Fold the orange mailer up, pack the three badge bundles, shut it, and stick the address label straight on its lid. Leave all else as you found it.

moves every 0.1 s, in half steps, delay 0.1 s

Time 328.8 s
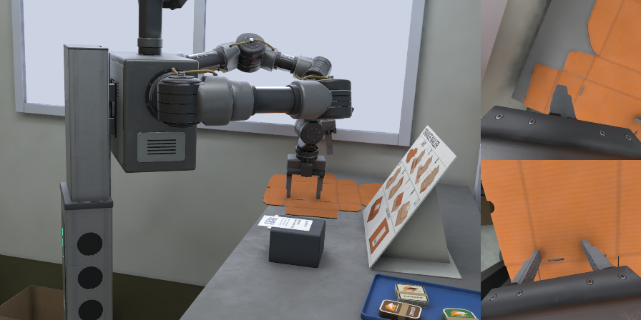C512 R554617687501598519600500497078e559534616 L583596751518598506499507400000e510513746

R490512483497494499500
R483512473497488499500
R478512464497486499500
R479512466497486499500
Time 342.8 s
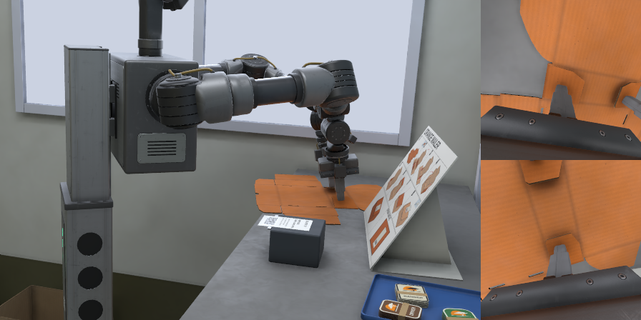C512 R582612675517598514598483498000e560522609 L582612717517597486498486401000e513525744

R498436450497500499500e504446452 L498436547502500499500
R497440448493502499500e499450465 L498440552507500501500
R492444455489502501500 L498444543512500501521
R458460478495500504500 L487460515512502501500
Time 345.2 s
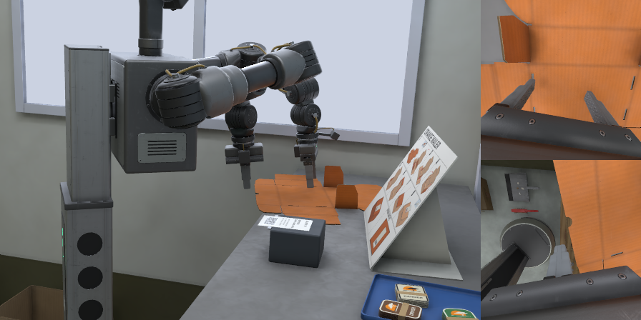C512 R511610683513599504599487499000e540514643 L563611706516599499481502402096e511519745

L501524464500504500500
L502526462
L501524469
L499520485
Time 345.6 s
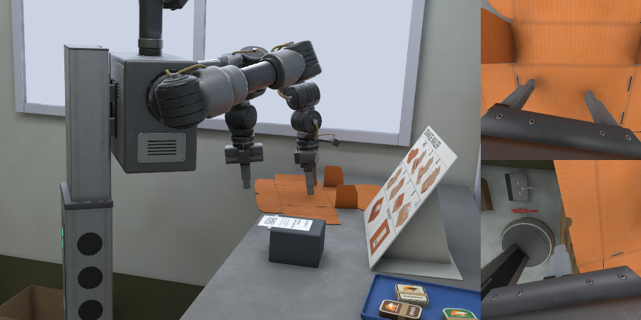C512 R512611683513599504599487499000e540514643 L563616699516599499479503402096e514523741

L500516496
L500514500
R503506505499496498500 L499516507
R508518516499494494500 L499516521
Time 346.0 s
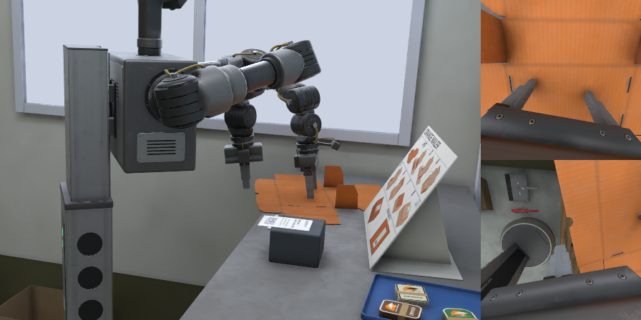C512 R511610683513599504599487499000e540514643 L563617699516599498479502402096e514524741

R509530520500492491500 L498514532503496501500
R507534514500496491500 L497514541
R507536506500498491500 L498514543506496499500e493500514
R507538501500500491500 L498514543506496499500e494498512
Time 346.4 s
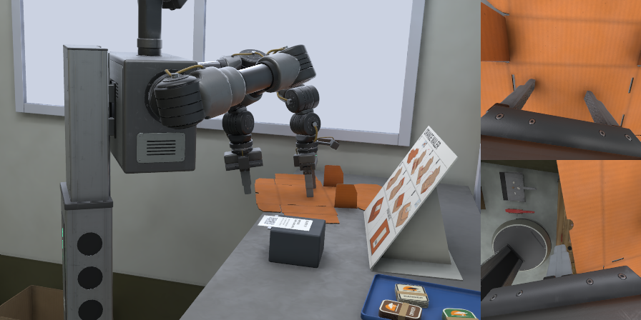C512 R513616686518598504598482503000e537517646 L563617703516599497481500402097e513525744

R506530499501500493500 L498514543e494500512
R504516503500500496500 L498514543507496501500
L497516537506496499500
L498520528
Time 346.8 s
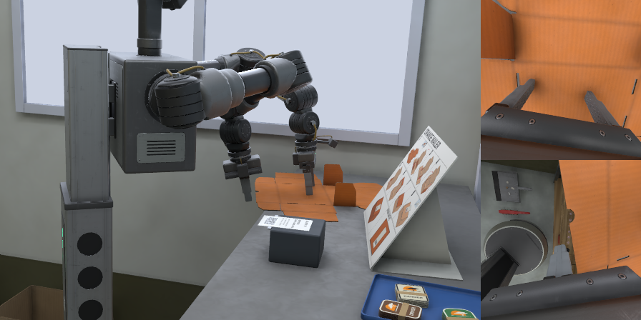C512 R513621686523597504597477503000e536521649 L563617709516599497483500401097e511524748

L499524516
R503500501 L499528512
L499530512
hold
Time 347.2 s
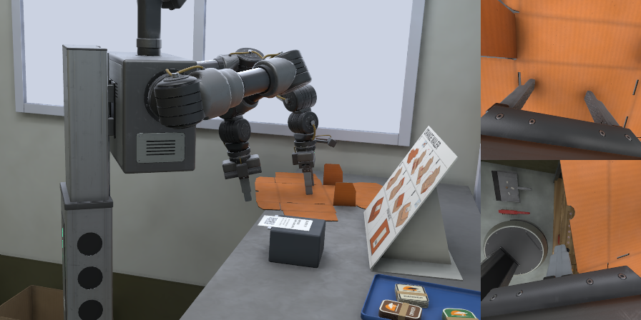C512 R513621686523597504597477503000e535521649 L563617710517598497484500401097e510524749

hold
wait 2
R506502504
R507504506
hold
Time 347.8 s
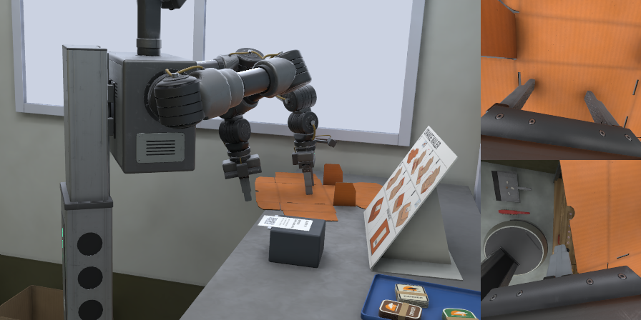C512 R513621686523597504597477503000e536521649 L563617710517599497484500401097e510524749

hold
hold
R512502506500502500500
R517504507500504500500
R519506511498506501500
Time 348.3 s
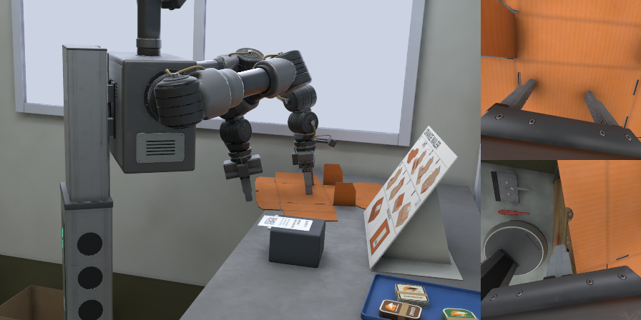C512 R515621687523597504597477501000e536521649 L563617710517599497484500401097e510524749

R519506511
R515504508500504500500
R513502505
R510502502
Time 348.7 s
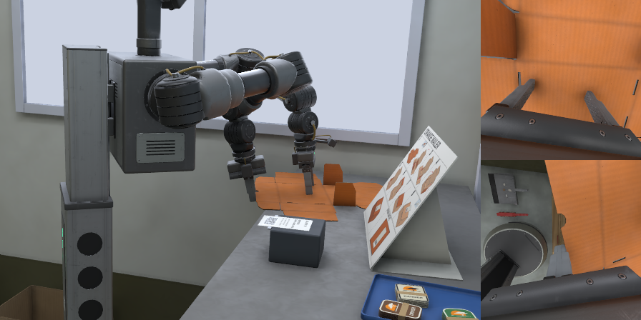C512 R517622688523597503597477499000e536522649 L563617710517599497484500401097e510524749

R512498501
R512490503
R514478502
R516470501499500503500
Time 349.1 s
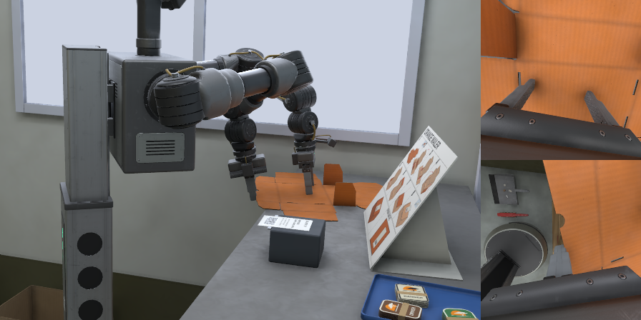C512 R517620688523597503597477499000e537521648 L563617710517598497484500401097e510524749

R519466502
R523462502501500506500
R529460500501500511500
R539458495505500515500e542468440
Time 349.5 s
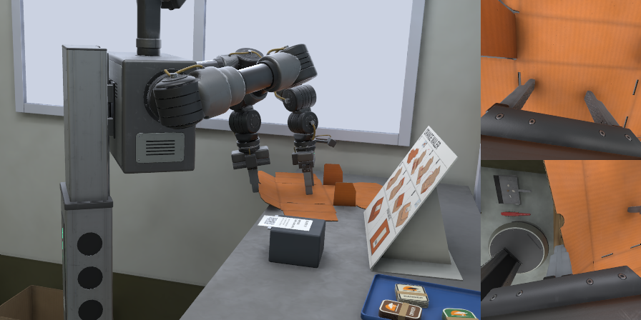C512 R520612688517598504598483500000e540515643 L563617710517598497484500401097e510524749

R549462486508500521500e553476421
R559470474513500523500e565488400 L499530512506500504500
R565482469515500522500
R572494470513500514500
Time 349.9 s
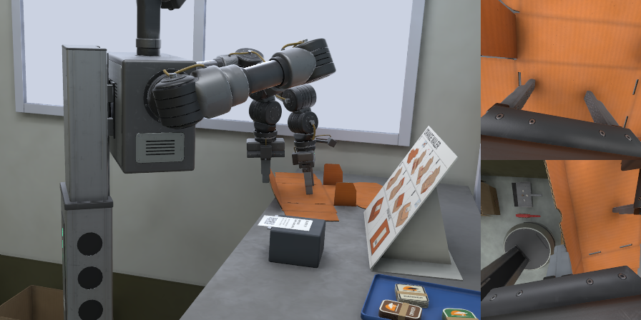C512 R528605684503599513600497500000e552513625 L563617710517599497484500401096e510524749

R575504476510500506500
R574520487
R570534493
R556544498499502498500
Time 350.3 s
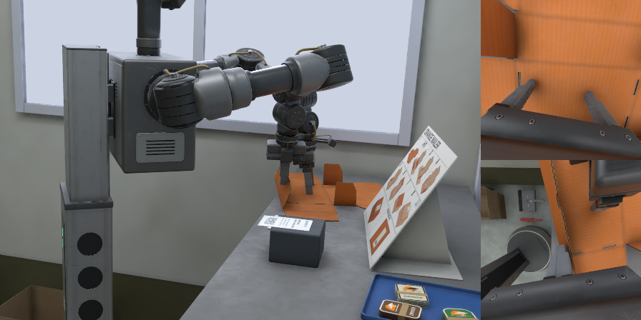C512 R541607681499598518600501500000e558516615 L563617710517599498484500401096e510524749

R543548497
R526536499
R514524498
R492498497e495486504
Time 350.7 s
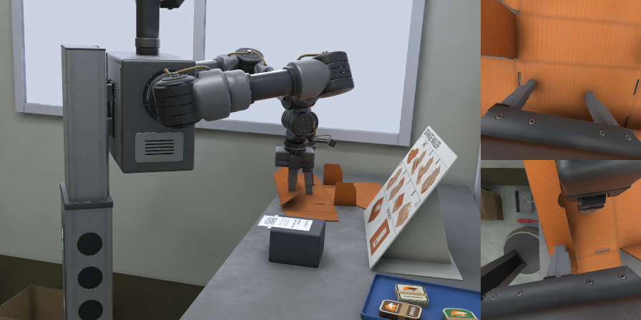C512 R545610681500598518600500500000e558519614 L563617710517598497484500401096e510525749

R462472500e488468512
R434470509492500502500e478466537
R419482516487500500500
R435506498484500490500
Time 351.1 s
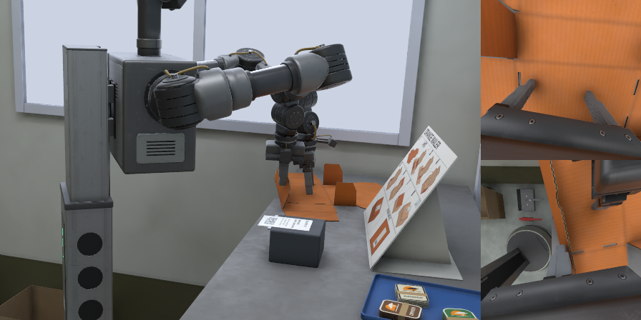C512 R533605682500599514600500499000e554514621 L563617710516599498484500401096e510524749

R458520467484500481500
R483528437487502473500
R497528424489502468500e478486533
R503528419488502466500e462472547
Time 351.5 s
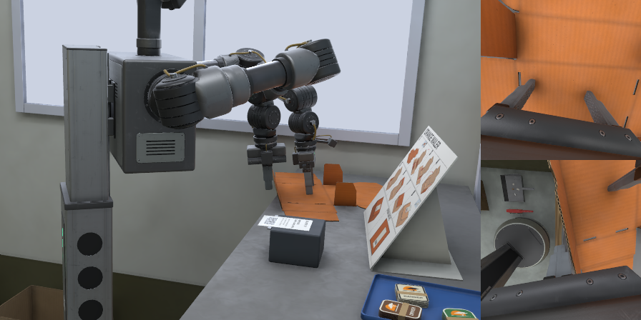C512 R527610671518598505598482499000e550512629 L563617710516599498484500401096e510524749

R506524424489502468500e458470551
R505516451492500479500
R505508482
hold
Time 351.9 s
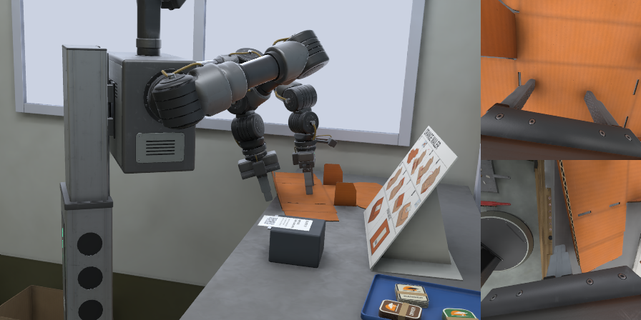C512 R527613661533594500594467500000e544508636 L563617710516599498484500401096e510524749

hold
hold
R529494501
R558484501
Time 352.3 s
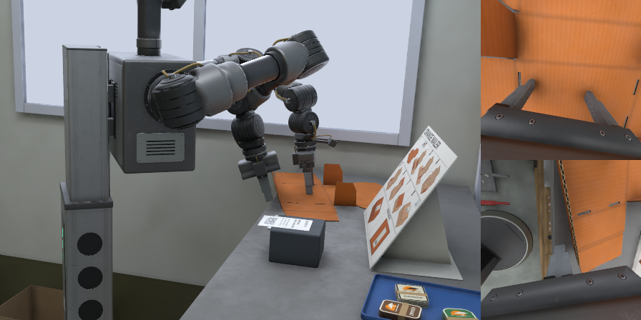C512 R529612661533594500594467500000e544508635 L563617710517599497484500401096e510524749

R572480508500500500500
R569482518
R559484536
R547486553
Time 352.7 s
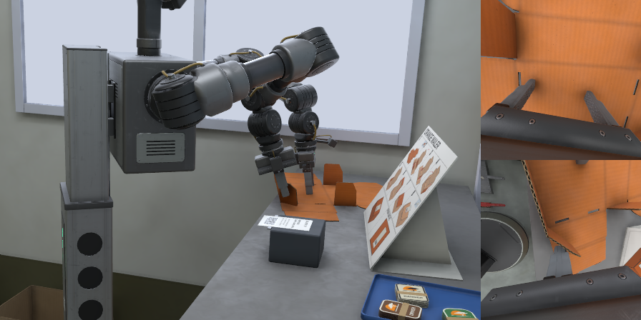C512 R542608664533594500594467500000e549506627 L563617710516599498484500401096e510524749

R530492563e483496526
R514498571
R493506570
R478510566
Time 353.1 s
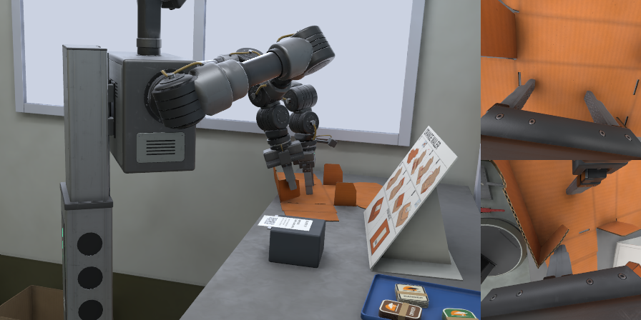C512 R545607676533594500594467500000e545506633 L563617710516599498484500401096e510524749

R472514549
R474514530
R485510514
R501504502
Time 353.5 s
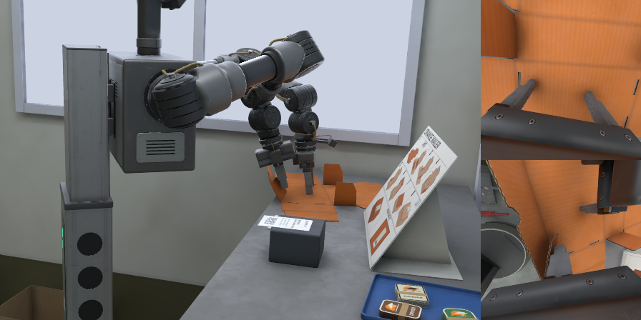C512 R539609683533594500594467500000e541509640 L563617710516599498484500401096e510524749

R526494472
R546484443499500503523e537474438
R538474440499500512500
R514466456500500522540
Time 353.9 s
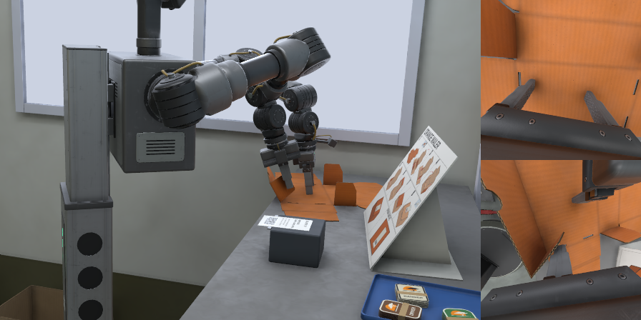C512 R545606674531595500595469500006e546505630 L563617710516599498484500401096e510524749

R497462475499500527540
R499460485500500529540
R521470492499500527535
R551478496499500525534
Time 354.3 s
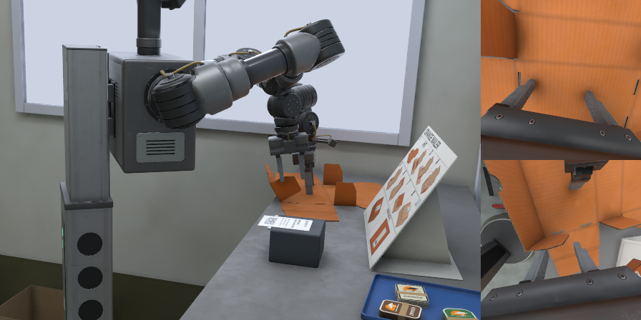C512 R545598670513599501599487500063e552501617 L563617710516599498484500401096e510524749

R579490502498500519500
R598498506500500513518e510510484
R605504507501500511500e505512497
R609506506501500511514e502516513
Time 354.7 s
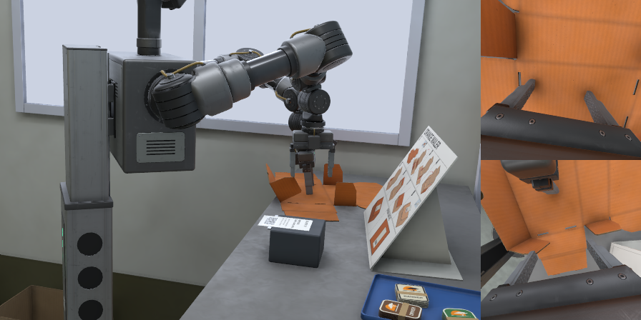C512 R560596670503600500600497500096e554502613 L563617710516599498484500401096e510524749

R610506508499500512500
R603504506500500509500
R568502508500500504500
R529504504
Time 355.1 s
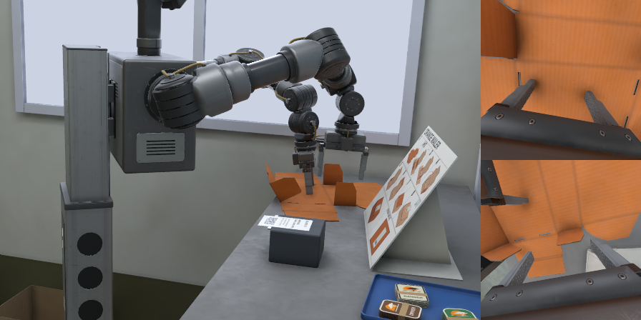C512 R581596670495600500600505500110e553507619 L563617710516599498484500401096e510524749

R506504504
hold
hold
hold
hold
